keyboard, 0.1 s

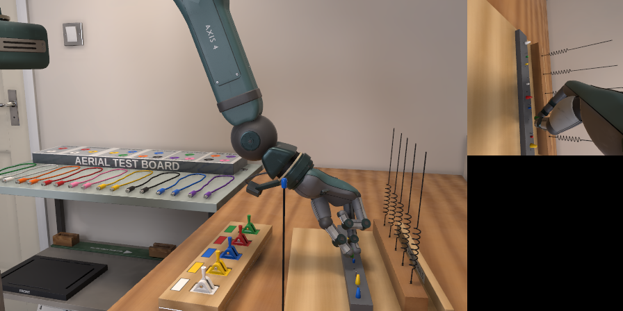R 188 285 690, 27 83 -48, 92 -8 37, 0, tips 15 36 125, 17 51 125, 6 44 66. Base. Camera 342, 0 19 98, 100 1 0

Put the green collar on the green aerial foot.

> a2 r1 w2
